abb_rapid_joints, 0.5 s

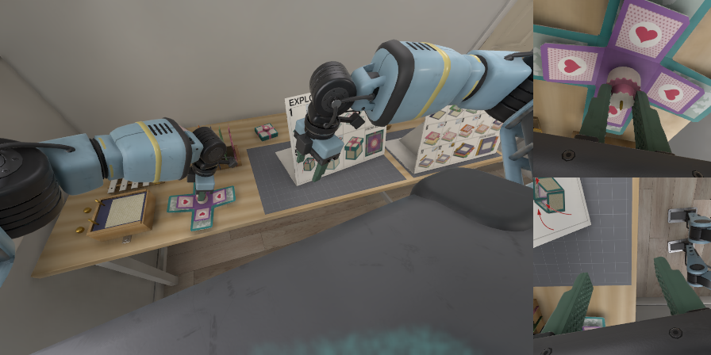R joints 124 57 -103 124 -85 84 -29, 399 -247 1002, 0 0 -100, -100 -9 0, 64. L joints 112 0 -118 70 92 -83 -26, 525 59 863, 3 35 -93, -100 9 0, 23. Torso joints 456. Base. Head -22 53. Camera 152 -28 1364, 56 -22 -80, -37 -93 0
T_ROB_R: MoveAbsJ [124.3,57.0,-103.2,124.3,-84.7,84.4,-29.2], vmax, fine, tool0;
T_ROB_R: g_MoveTo 63.7;
T_ROB_L: MoveAbsJ [111.7,0.5,-118.4,69.8,92.0,-82.6,-26.1], vmax, fine, tool0;
T_ROB_L: g_MoveTo 23.1;
Set_torso [456.1];
Set_base [0.0,0.0,0.0];
Set_head [-21.7,52.7];

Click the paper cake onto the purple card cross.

T_ROB_L: MoveAbsJ [111.0,0.4,-118.5,69.5,91.5,-82.3,-26.0], vmax, fine, tool0;
T_ROB_L: g_MoveTo 20.2;
Set_base [-0.1,-0.2,0.0];
Set_head [-21.6,52.6];
